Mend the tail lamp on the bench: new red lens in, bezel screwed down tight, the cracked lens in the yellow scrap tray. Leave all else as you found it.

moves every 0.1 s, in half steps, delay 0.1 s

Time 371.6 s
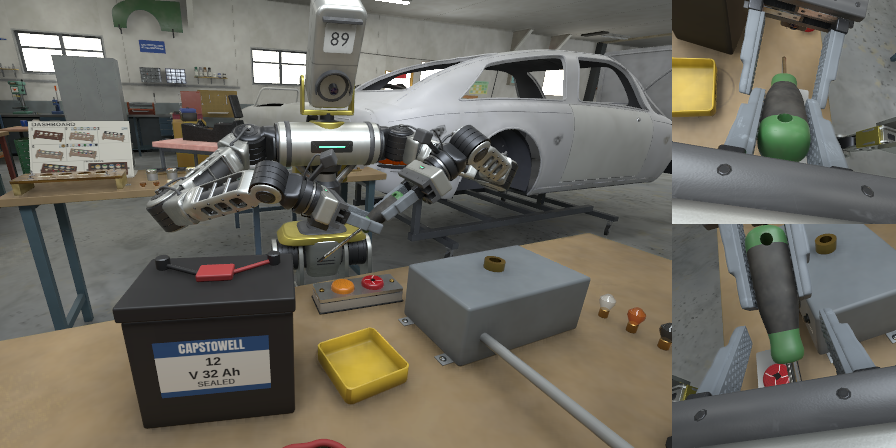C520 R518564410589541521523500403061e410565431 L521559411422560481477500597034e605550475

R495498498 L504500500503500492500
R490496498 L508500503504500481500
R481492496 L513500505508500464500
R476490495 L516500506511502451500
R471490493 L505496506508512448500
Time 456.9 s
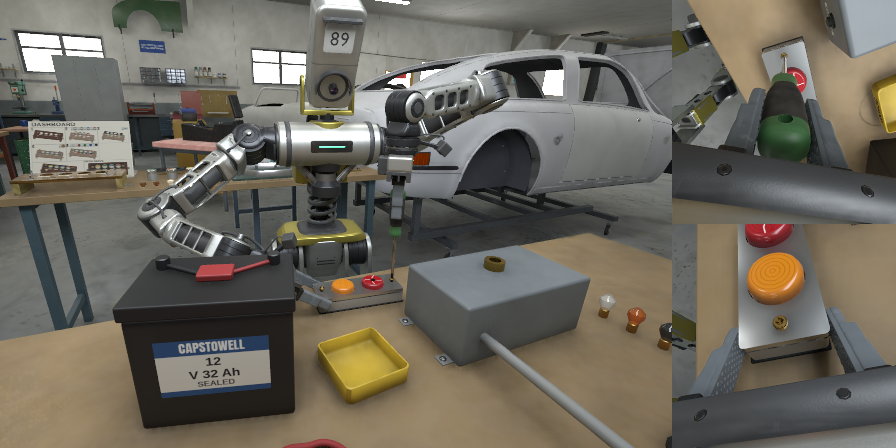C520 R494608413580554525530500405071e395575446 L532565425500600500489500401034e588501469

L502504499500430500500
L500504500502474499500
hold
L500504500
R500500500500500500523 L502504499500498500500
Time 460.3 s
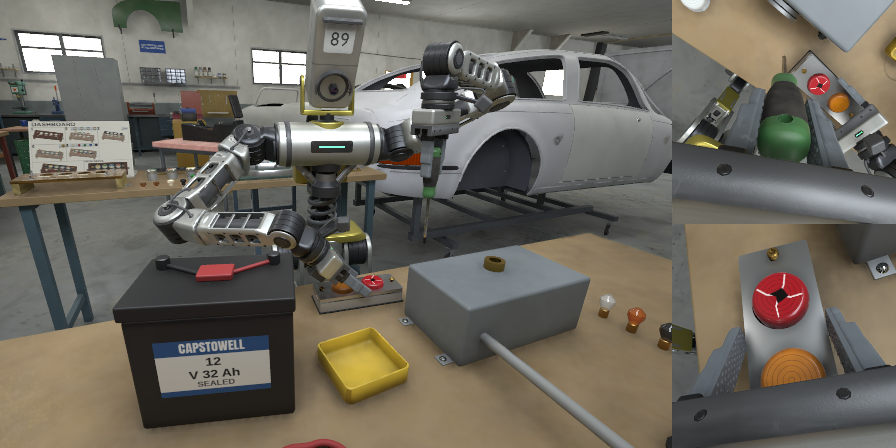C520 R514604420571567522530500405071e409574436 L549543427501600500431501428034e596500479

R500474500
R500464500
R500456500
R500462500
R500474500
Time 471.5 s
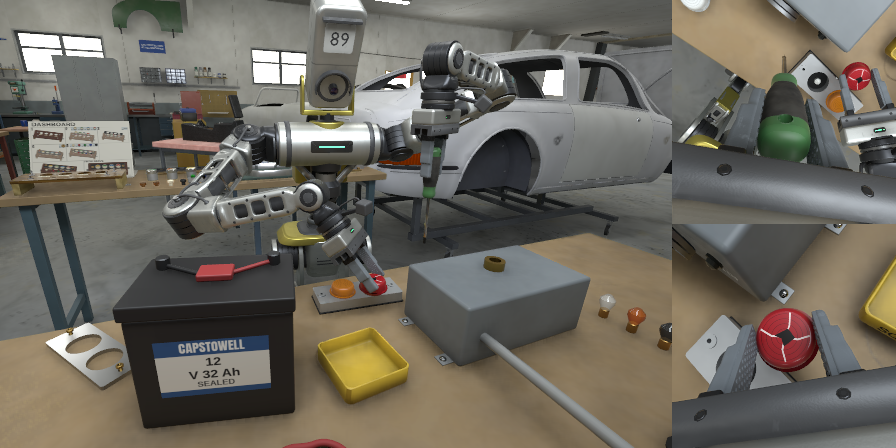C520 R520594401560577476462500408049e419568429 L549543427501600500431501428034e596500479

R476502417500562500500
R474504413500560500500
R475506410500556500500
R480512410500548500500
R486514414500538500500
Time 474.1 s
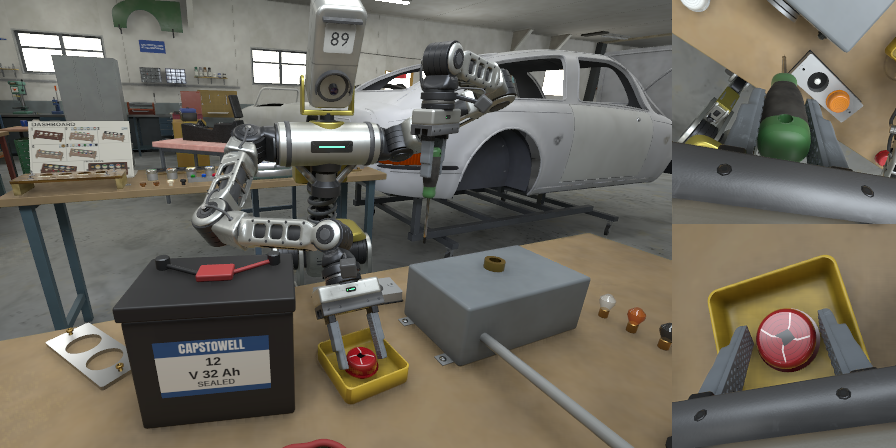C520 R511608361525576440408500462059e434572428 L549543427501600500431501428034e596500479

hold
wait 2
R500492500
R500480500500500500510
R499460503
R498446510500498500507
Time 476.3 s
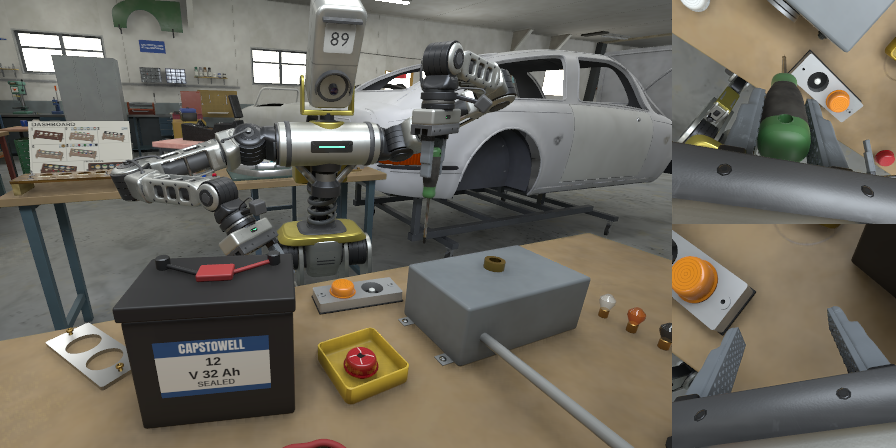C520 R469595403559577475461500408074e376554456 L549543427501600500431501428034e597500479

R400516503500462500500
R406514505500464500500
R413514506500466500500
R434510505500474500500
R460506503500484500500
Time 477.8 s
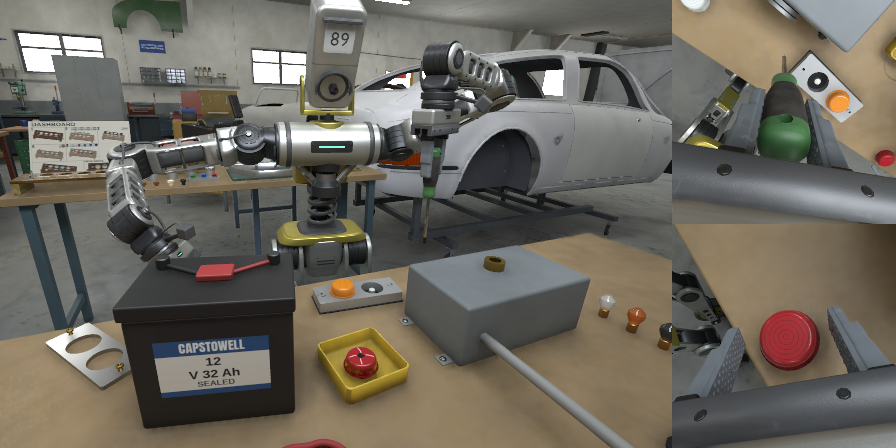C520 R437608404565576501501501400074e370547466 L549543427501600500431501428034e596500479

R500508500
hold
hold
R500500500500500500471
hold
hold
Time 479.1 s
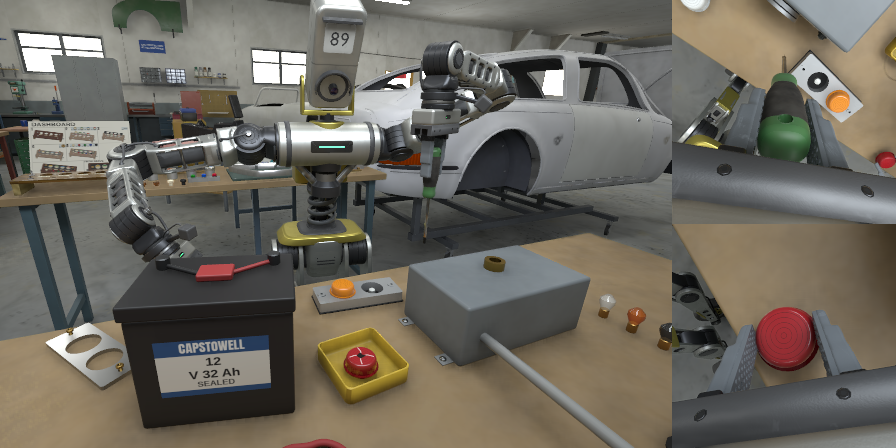C520 R438606404565576501500500400049e370547466 L549543427501600500431501428034e596500479

R567456514
R584458517500498500500
R594466519500496500500e522520462
R597476520500494500500
R597486520499490498500
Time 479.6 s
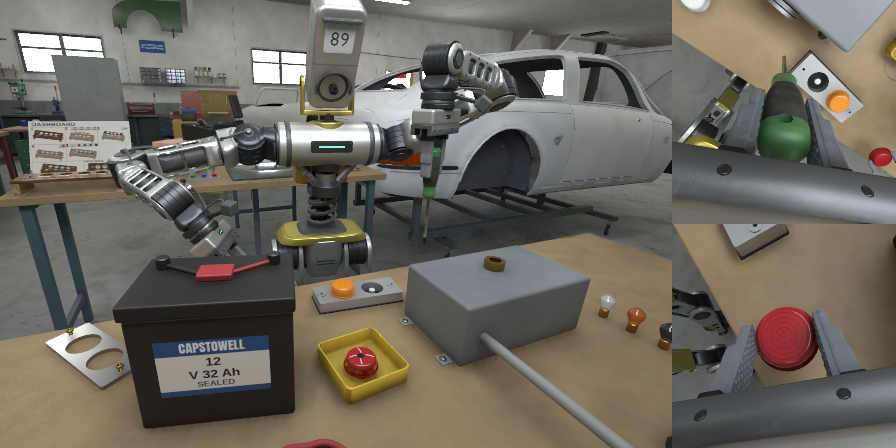C520 R460595408564577502502500400049e373550460 L549543427501600500431501428034e596500479

R598496524500488500500
R600498523500488500500
R600500523500486500500
R599500522499486498500
R599500522499486498500
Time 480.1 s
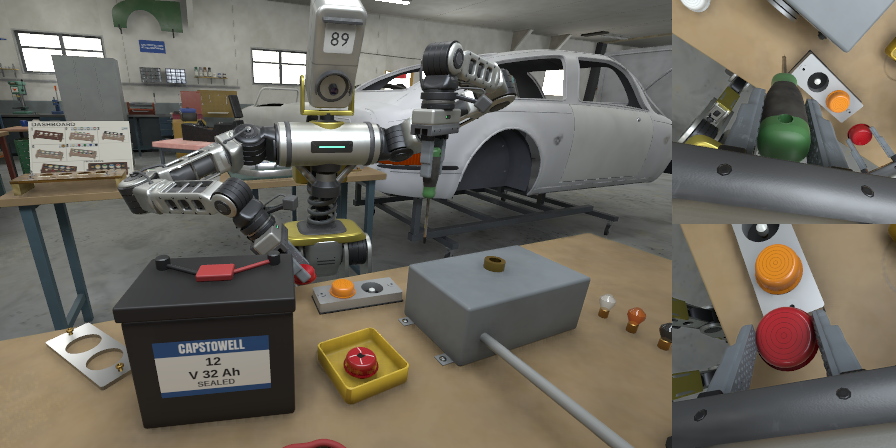C520 R487594414564577509514500401049e387560445 L549543427501600500431501428034e596500479

R600500523500486500500
R600500523500486500500
R595502521500488500500
R585506519500490500500
R566514515500492500500
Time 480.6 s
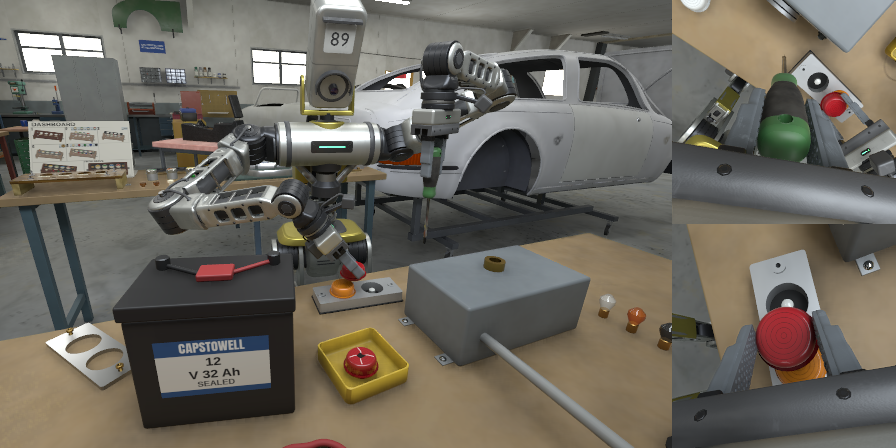C520 R514595420562577517527500404049e410567432 L549543427501600500431501428034e596500479

R544522511499496498500
R525522506499498498500
R512516503
R504510500
hold
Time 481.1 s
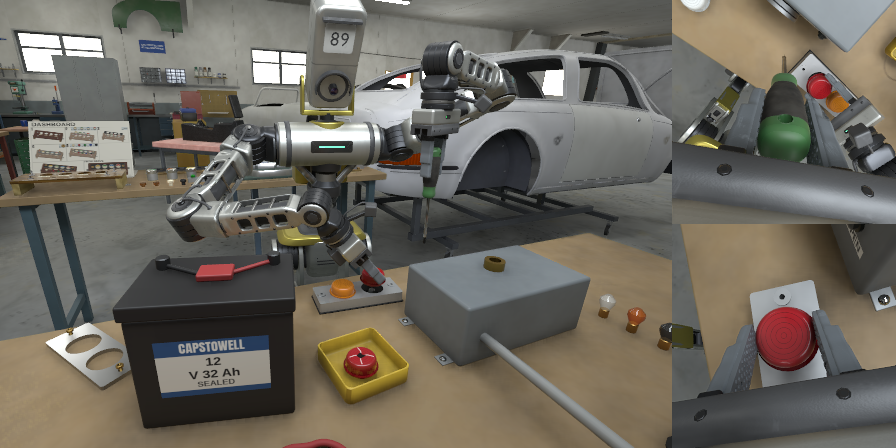C520 R523600422562576519530500405049e420570429 L549543427501600500431501428034e596500479

hold
hold
R500502500
R498506501
R498512501
R498516501
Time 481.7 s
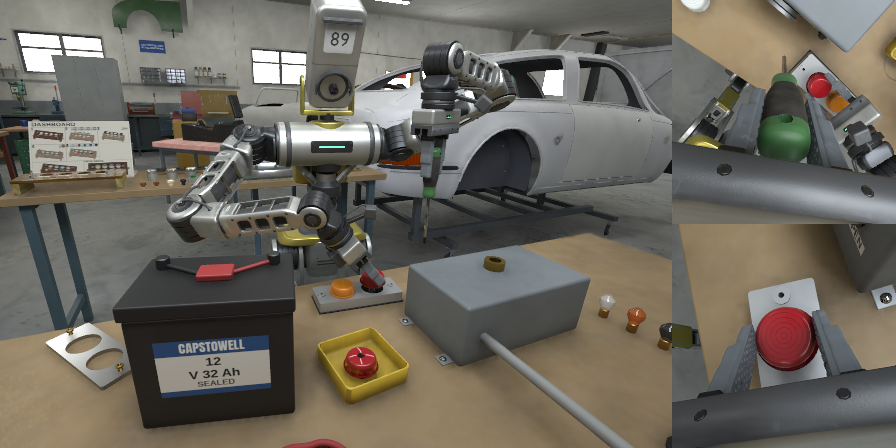C520 R523601422562576519530500405049e420570430 L549543427501600500431501428034e596500479

R500516500
R500514500
R501510502
hold
R500502500
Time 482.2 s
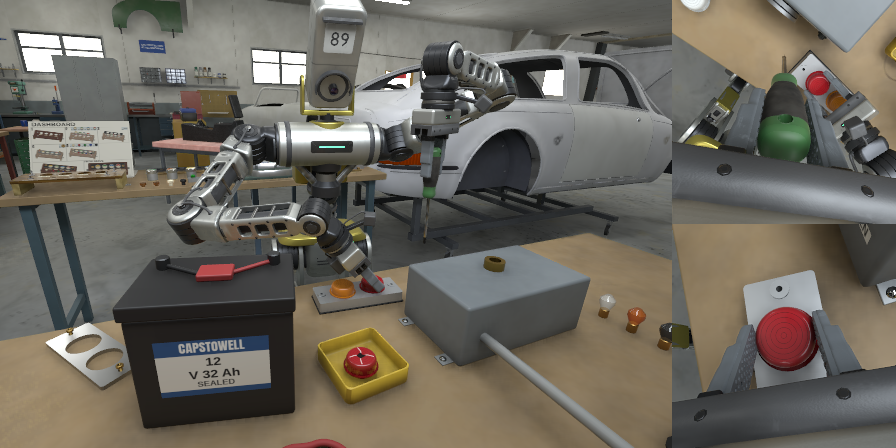C520 R522605422562576519530500405049e420572430 L549543427501600500431501428034e596500479

hold
hold
R500500500500500500513
hold
hold
hold
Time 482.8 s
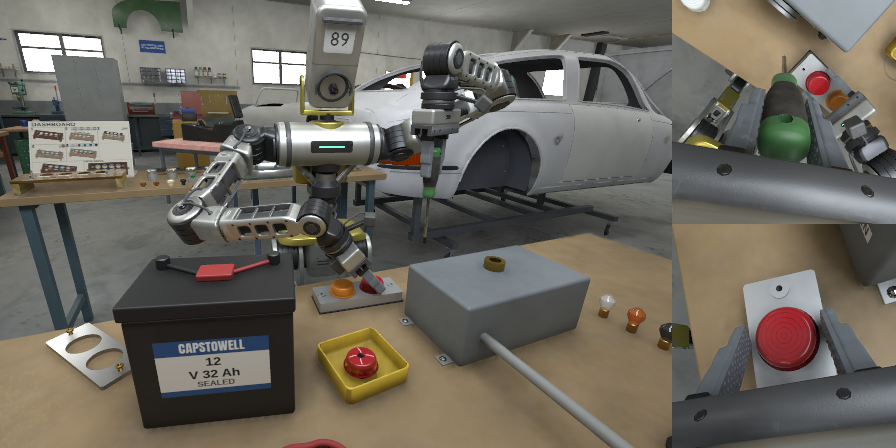C520 R523605422562576519530500405062e420572431 L549543427501600500431501428034e596500479

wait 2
R500488500
R497476499
R485466496
R470462491
R444472481502502499500
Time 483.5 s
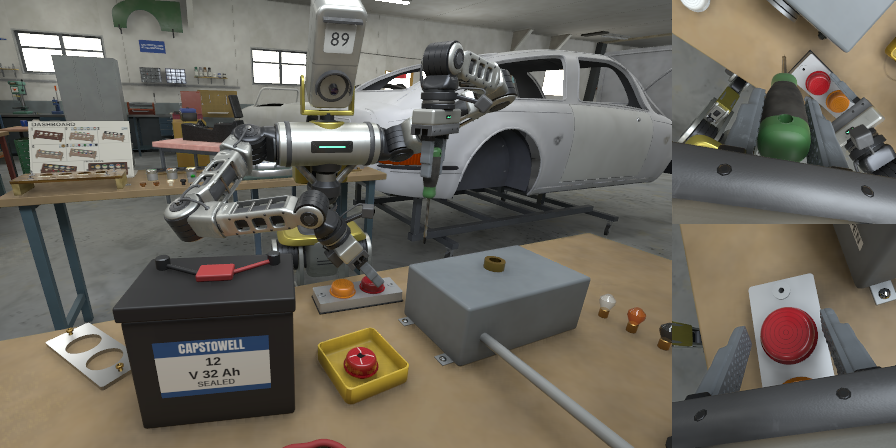C520 R520599422562576519530500405062e419570430 L549543427501600500431501428034e596500479

R417486471501502497500
R402496467500502496500
R398498467500502496500
R397500465503502497500
R397500465503502497500
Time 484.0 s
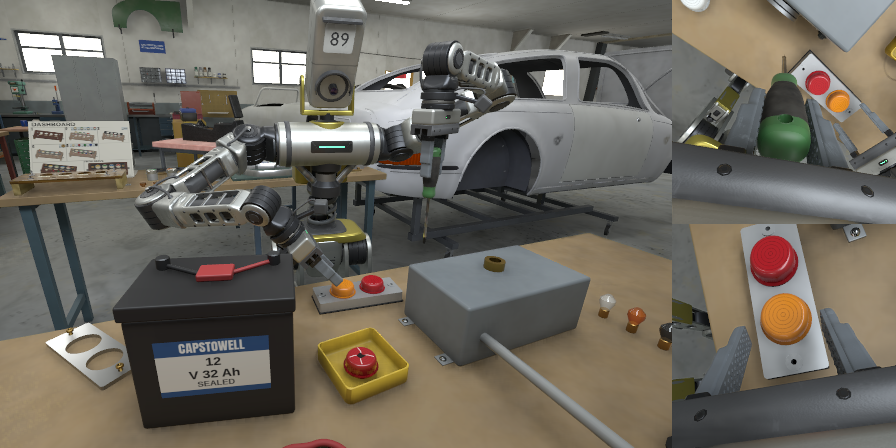C520 R496596414564574518528499404062e400566437 L549543427501600500431501428034e597500479

R396500463501504497500
R397500465501504497503
R397500465501506497500
R398502462501510497508
R397502460501516497500e457468541
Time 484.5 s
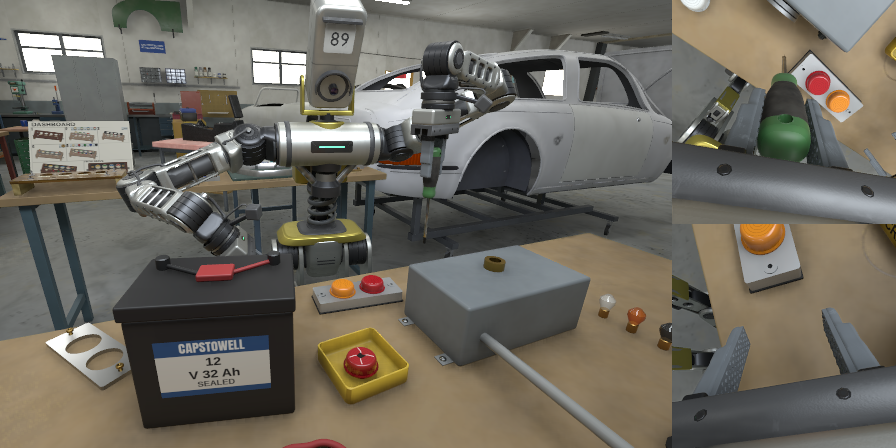C520 R468596404568572516523500403070e384560448 L549543427501600500431501428034e597500479

R397504460500522496506e460466542
R397504460500526496500
R397504460501526497506
R398504458501526497500
R399504455501528497500
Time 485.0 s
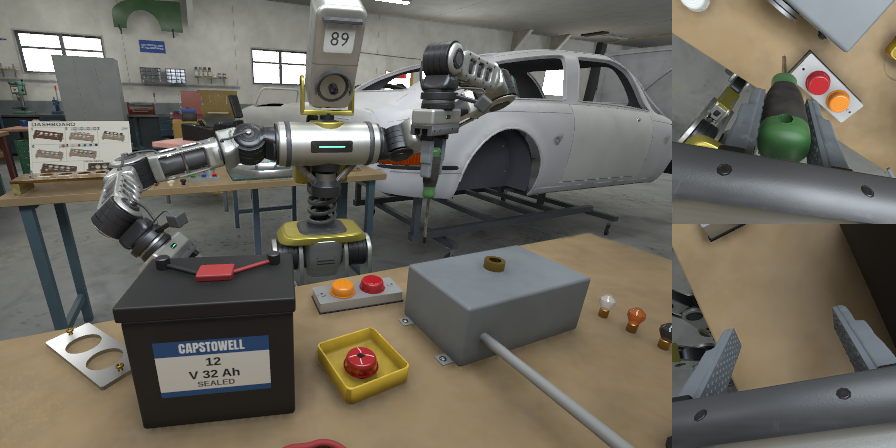C520 R439596393572569501501500400082e374552459 L549543427501600500431501428034e597500479

R399508451499532498500
R402512447499536498500
R406516441499538498500
R407518438499540498503
R415520442499540498500
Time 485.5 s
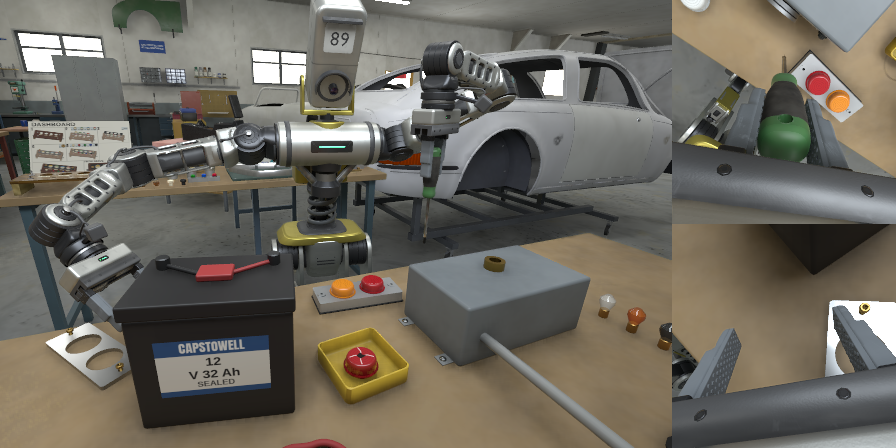C520 R412599379570568477469500405082e372550463 L549543427501600500431501428034e597500479

R425520450500534500500
R450518465500522500500
R472512482500512500500
R490506493500506500500
R497502499
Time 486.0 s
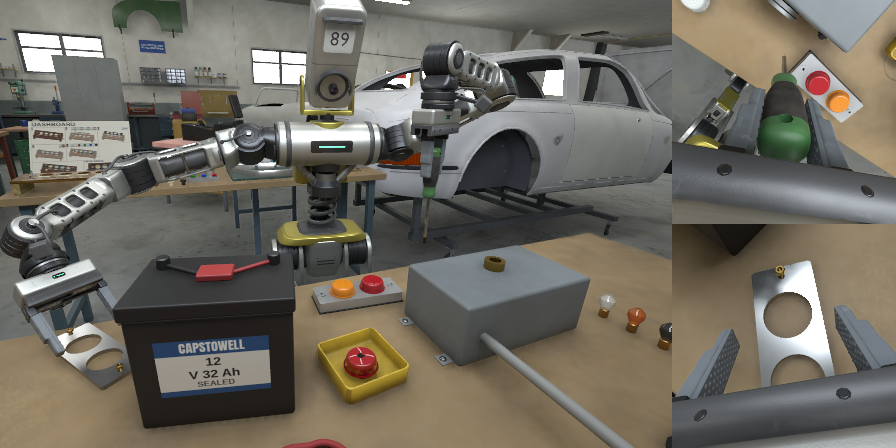C520 R397604370564567462449500414085e374553460 L549543427501600500431501428034e597500479

hold
hold
R500510500
R500520500
R502530499
R502532499
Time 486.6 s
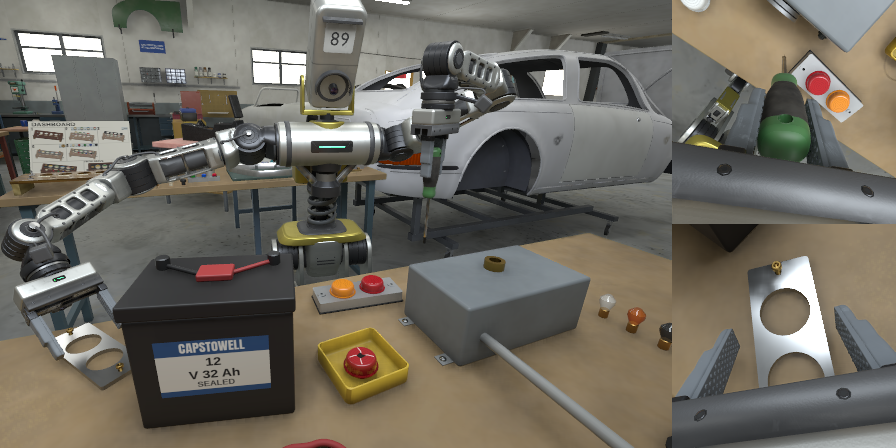C520 R397606370564567462448500414085e374554460 L549543427501600500431501428034e597500479

R500524500
R500514500
hold
hold
hold
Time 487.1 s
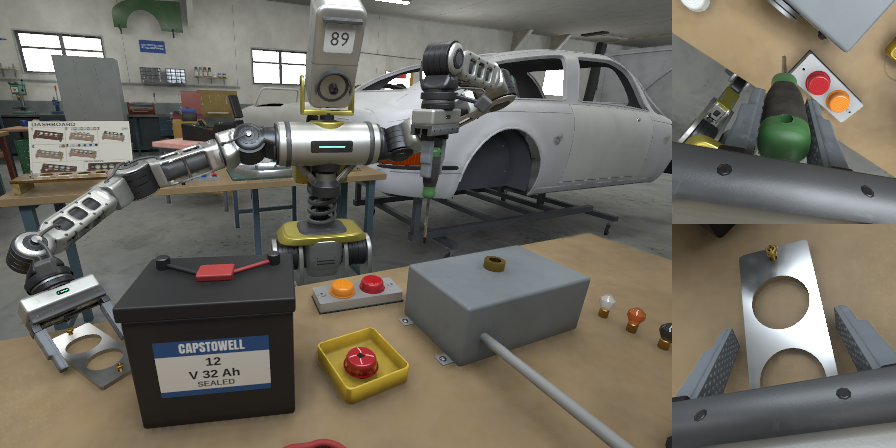C520 R398611370564567462448500414085e375557459 L549543427501600500431501428034e596500479

R498500501500500500478
hold
hold
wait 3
R500496500500500500504
R501492502
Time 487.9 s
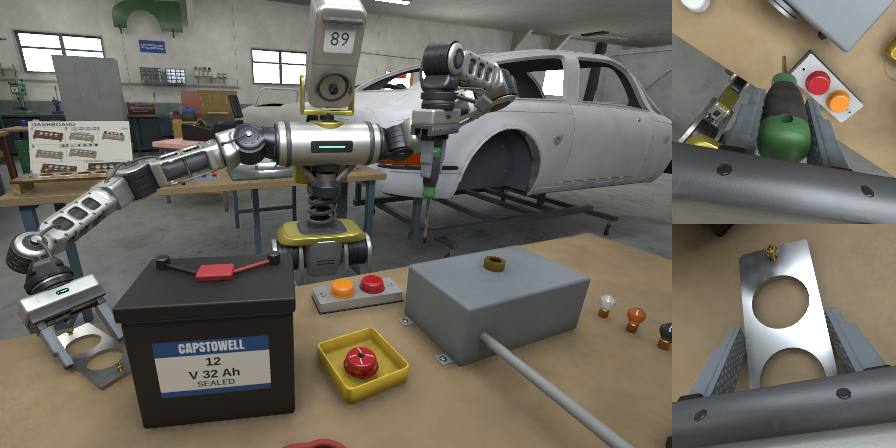C520 R397611370564567462448500414070e375557459 L549543427501600500431501428034e597500479

R503480501
R503468503500498500500
R511458510498492501500
R521454522498486501500
R540462535500476500500
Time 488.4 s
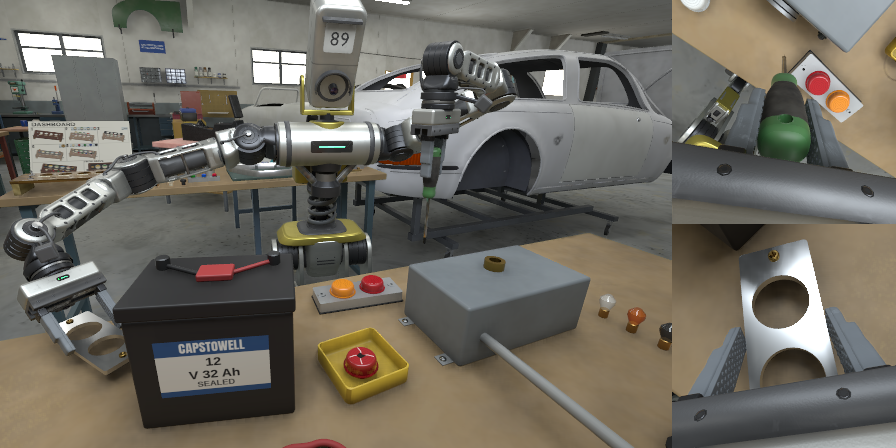C520 R399604371565567464452500412071e374554461 L549543427501600500431501428034e596500479

R556472547502466499500
R565478557500458500500
R568482559499456498500
R572484558499458498500
R576488554500462500500
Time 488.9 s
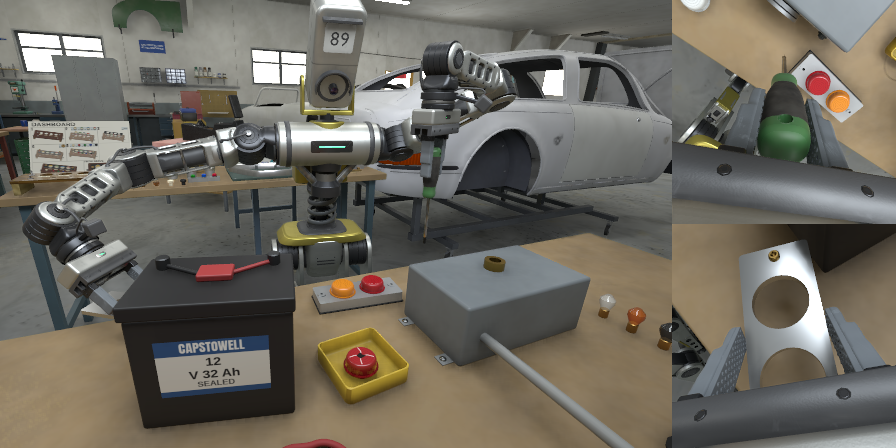C520 R415597385573567488484500401071e372550463 L549543427501600500431501428034e597500479

R582490547500468500500
R591494538502472499500e511510484
R595496532502476499500e515514476
R596498529500478500500
R597498531500478500500
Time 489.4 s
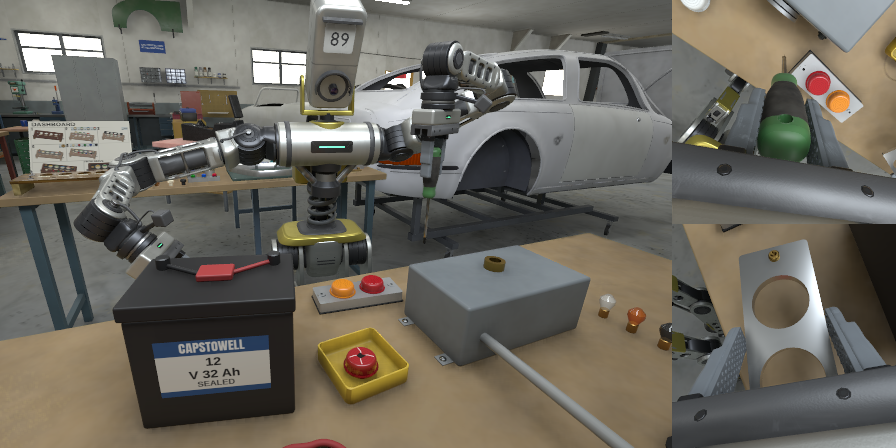C520 R440596396573567509512500401071e374552459 L549543427501600500431501428034e596500479

R597498531499480498500
R594498530499484498500
R594498528500488500500
R592498529
R590498530500498500500
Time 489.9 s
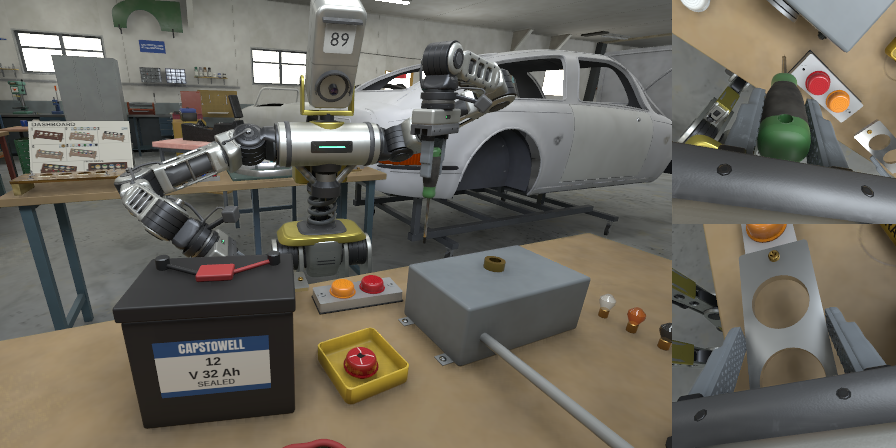C520 R466595404571567520528500404071e382559451 L549543427501600500431501428034e596500479

R590498530499498498500
R590500530
R589500528500498500500
R589498528
R585498528
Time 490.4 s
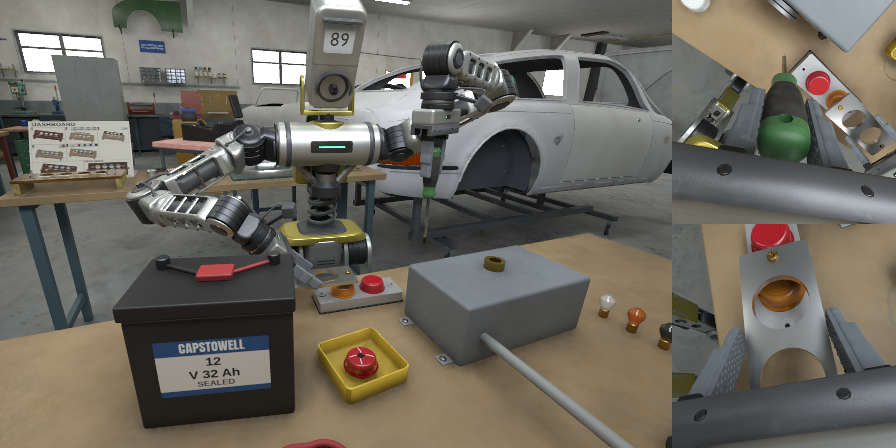C520 R491595412571567522529500404071e392565443 L549543427501600500431501428034e596500479

R577498525
R564500522501498497500e542506477
R555500519
R546502515500500500500
R538504512
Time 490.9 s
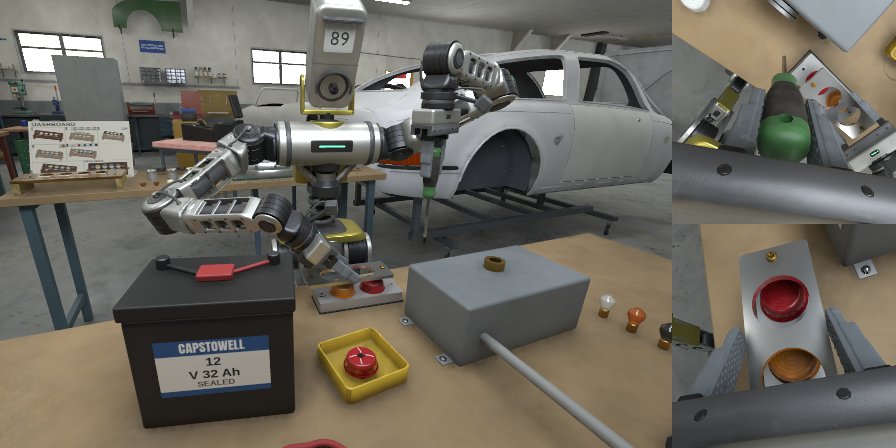C520 R509596418571567523530500405071e404569435 L549543427501600500431501428034e597499479

R526506508
R513508505
R504510500
R500510500
R500508500
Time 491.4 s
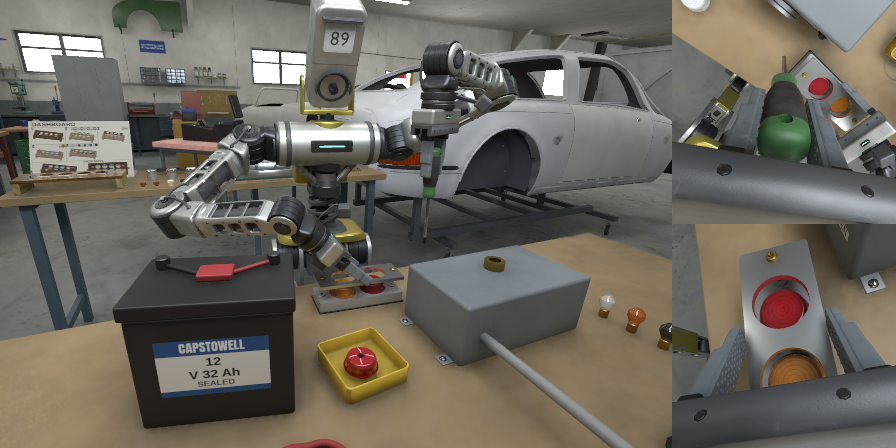C520 R514598420571567522530500405071e409570434 L549543427501600500431501428034e597500479

R500504500
hold
hold
R498502501
R498504501
R499506498500502500500
